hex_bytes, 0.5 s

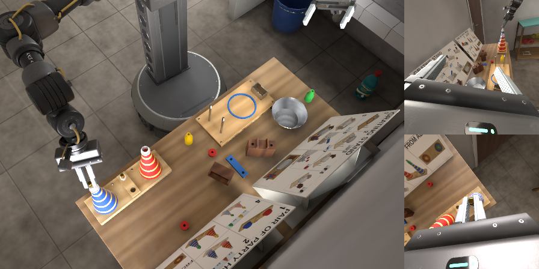R -286 967 317, 13 86 -49, -96 0 -26, 11. L 407 853 811, -48 14 -86, -76 43 49, 110. Camera 1190, 3 90 44, 100 -3 0

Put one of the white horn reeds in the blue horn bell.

7A97F9898800800800FFF800800800800800800000
